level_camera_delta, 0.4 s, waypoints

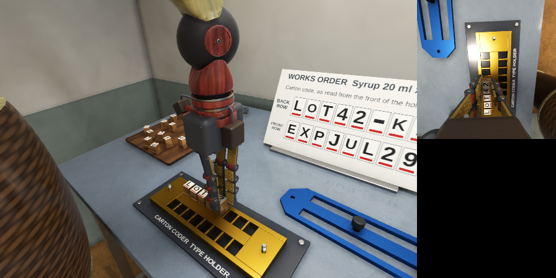R -5 309 326, -1 100 0, -68 -1 -73, 19. Base. Camera 370, -4 49 87, 100 9 0

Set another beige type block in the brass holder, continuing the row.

R501509500500500500492 B501500500
